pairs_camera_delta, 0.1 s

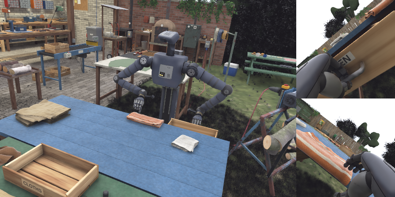R -76 100 1859, -17 93 -33, -6 -34 -94, 65, tips 15 7 125, 21 87 126, 4 87 125, -12 87 122, -27 87 110. L 385 258 1877, -30 93 -21, 27 29 92, 0, tips 15 -37 123, 20 -52 124, 5 -51 125, -13 -53 122, -28 -52 109. Base. Camera 1621, 9 -92 -38

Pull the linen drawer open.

R: position x=+0 y=-1 z=+1 rotation rx=-0.1 ry=+0.0 rz=+0.0 grip=+1 thumb thumb_x=+0 thumb_y=+0 thumb_z=+0 index index_x=+0 index_y=+0 index_z=+0 middle middle_x=+0 middle_y=+0 middle_z=+0 little little_x=+0 little_y=+2 little_z=-1 | L: position x=+5 y=-6 z=+12 rotation rx=+0.6 ry=-0.5 rz=+0.1 thumb thumb_x=+4 thumb_y=-36 thumb_z=-19 index index_x=-1 index_y=+17 index_z=-8 middle middle_x=+0 middle_y=+7 middle_z=-4 ring ring_x=+2 ring_y=+10 ring_z=-5 little little_x=+2 little_y=+4 little_z=-1 | base forward=+0 left=+0 turn_left=+0.0
